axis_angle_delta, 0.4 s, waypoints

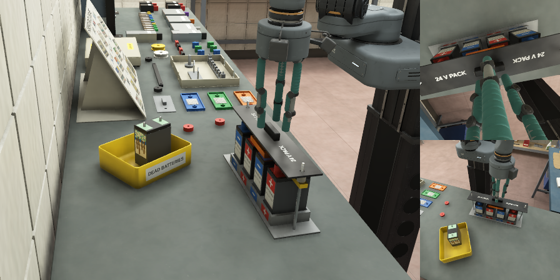R 449 333 167, 0 0 -100, 55 -84 0, 42. Camera 779 1178 561, -20 -87 -45, -98 21 4

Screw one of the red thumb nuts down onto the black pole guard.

position: 1.9 -5.2 3.0; rotation: -0.71 -0.16 0.69 0.1
